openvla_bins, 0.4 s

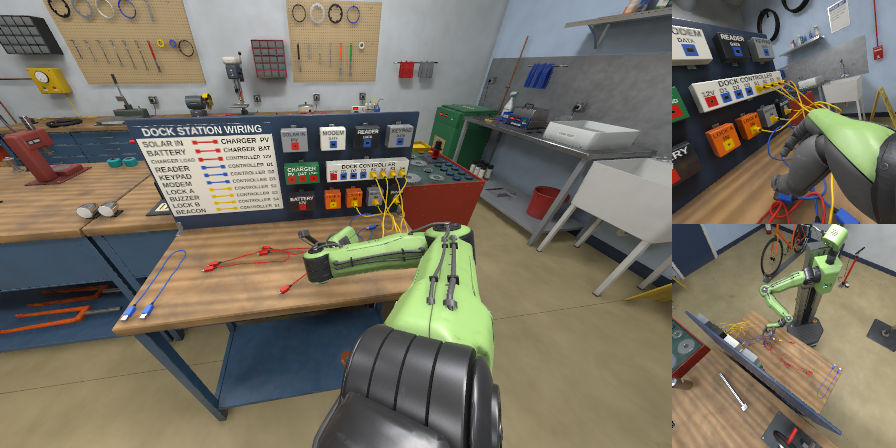R 5 37 735, -21 0 98, 87 -45 18, 17, tips 14 25 124, 16 69 126, 6 44 74, -10 40 66. Base. Head -60 36. Camera 556, 0 -81 -58

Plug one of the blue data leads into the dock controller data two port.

141 159 131 118 133 144 45 128 128 128 127 127 127 128 128 128 128 128 128 128 128 128 128 128
